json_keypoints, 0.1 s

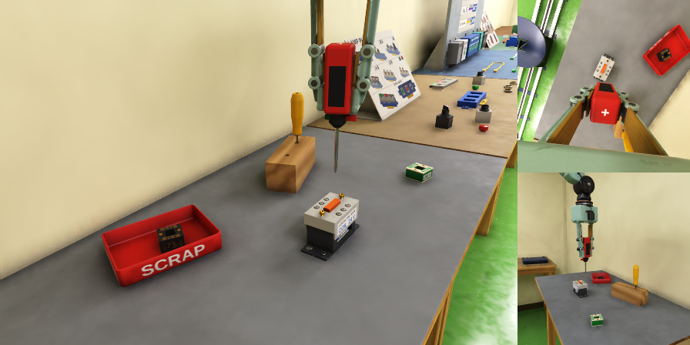R 864 121 249, 3 0 -100, 95 32 3, 41. Base. Camera 576 678 393, 59 -70 -41, -78 -63 -6
{"arm": {"points": [860.1, 120.8, 368.5, 835.1, 111.4, 247.6, 892.9, 130.6, 249.5]}, "base": [0.0, 0.0, 0.000]}

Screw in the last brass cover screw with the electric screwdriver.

{"arm": {"points": [847.4, 127.8, 351.1, 825.0, 120.8, 230.8, 872.5, 136.7, 231.5]}, "base": [0.0, -0.2, 0.000]}
